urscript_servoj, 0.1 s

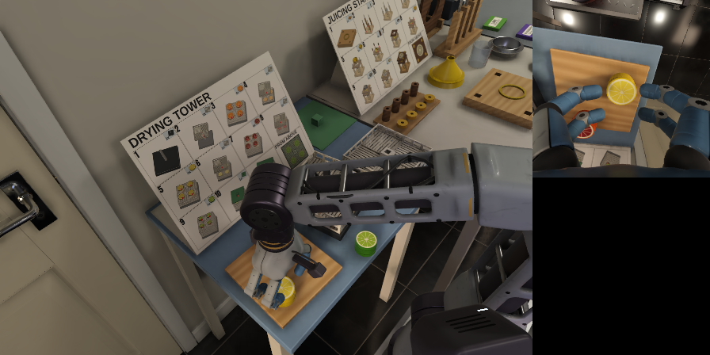R joints -32 -13 118 0 74 -67, 569 168 869, 0 0 -100, -16 99 0, 46, tips 18 -31 131, 18 31 131, -18 31 130, -18 -31 131. Torso joints 79. Camera 301 393 1538, 52 -44 -73, -71 -70 -9
servoj([-0.5561, -0.2275, 2.0670, 0.0020, 1.2998, -1.1710])
rq_move(162)
set_thumb([0.018, -0.031, 0.131])
set_index([0.018, 0.031, 0.131])
set_middle([-0.018, 0.031, 0.130])
set_ring([-0.018, -0.031, 0.131])
set_torso([0.079])

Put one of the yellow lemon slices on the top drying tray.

servoj([-0.5573, -0.2195, 2.0964, 0.0021, 1.2623, -1.1699])
set_index([0.018, 0.030, 0.131])
set_ring([-0.018, -0.031, 0.130])
